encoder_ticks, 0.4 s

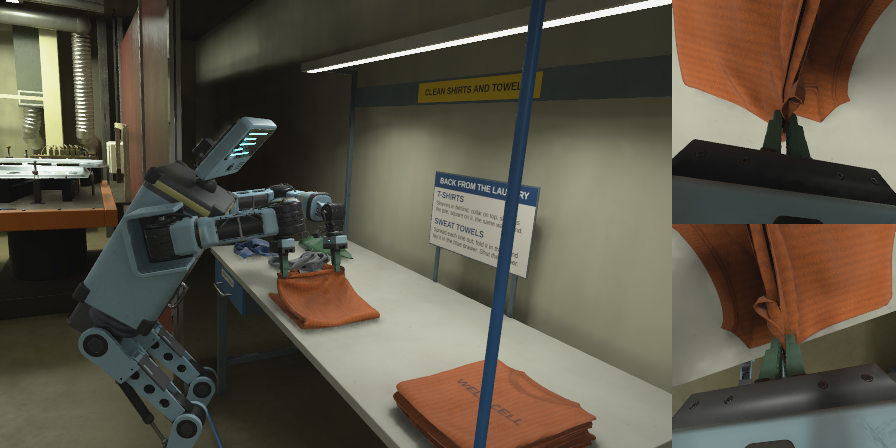R joints 132 -1 -97 101 -83 94 79, 394 43 904, 9 -21 -97, 36 -90 23, 7. L joints 127 32 -97 89 -81 74 78, 583 118 904, 9 -22 -97, -36 90 -23, 8. Torso joints 357. Base. Camera 405 -1514 1404, 10 98 -20, 99 -9 6
3551,2039,941,3197,1103,3114,2944,7,3499,2410,944,3055,1126,2885,2931,8,357,0,0,2048

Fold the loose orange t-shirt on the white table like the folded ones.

3525,1954,887,3144,1075,3125,2974,7,3440,2486,946,3121,1089,2790,2912,5,357,0,0,2048
